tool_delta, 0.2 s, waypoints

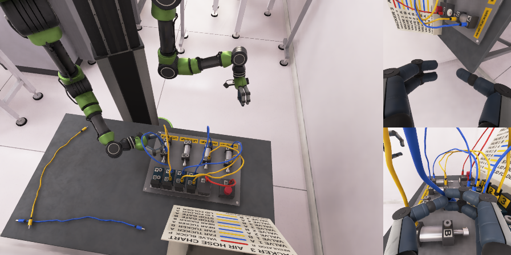R -106 945 454, 98 5 -17, -17 -7 -98, 0, tips 0 -7 126, 12 5 132, -12 1 127. L 280 858 637, 18 47 -86, 2 88 48, 31, tips 0 24 129, 12 -24 130, -12 -24 130. Base. Camera 1073, 2 86 51, 100 -2 0

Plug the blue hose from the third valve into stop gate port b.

R492501509500500500500t500507496i500489493m500499499 L501500500500500500501t500500500i500500500m500500500 B500500500
